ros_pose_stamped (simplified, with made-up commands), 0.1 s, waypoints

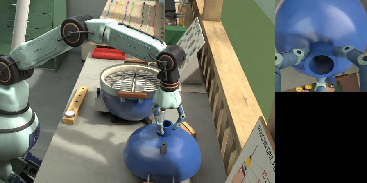R 564 -263 172, 1 1 -100, 65 -76 0, 45, tips 0 -30 146, 26 16 146, -27 15 146. Base. Camera 487 -1435 901, -2 89 -46, 100 5 6
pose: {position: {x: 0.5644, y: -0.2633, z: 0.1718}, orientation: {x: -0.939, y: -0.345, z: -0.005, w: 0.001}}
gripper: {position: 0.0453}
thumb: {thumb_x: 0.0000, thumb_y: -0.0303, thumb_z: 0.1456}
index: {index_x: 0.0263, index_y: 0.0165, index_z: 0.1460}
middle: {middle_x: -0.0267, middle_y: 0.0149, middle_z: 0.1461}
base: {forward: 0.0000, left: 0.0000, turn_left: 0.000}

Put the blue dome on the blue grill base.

pose: {position: {x: 0.5616, y: -0.2613, z: 0.2838}, orientation: {x: -0.939, y: -0.338, z: -0.055, w: -0.033}}
gripper: {position: 0.0303}
thumb: {thumb_x: 0.0000, thumb_y: 0.0019, thumb_z: 0.1290}
index: {index_x: -0.0122, index_y: -0.0070, index_z: 0.1185}
middle: {middle_x: 0.0123, middle_y: -0.0076, middle_z: 0.1191}
base: {forward: -0.0003, left: -0.0002, turn_left: 0.000}
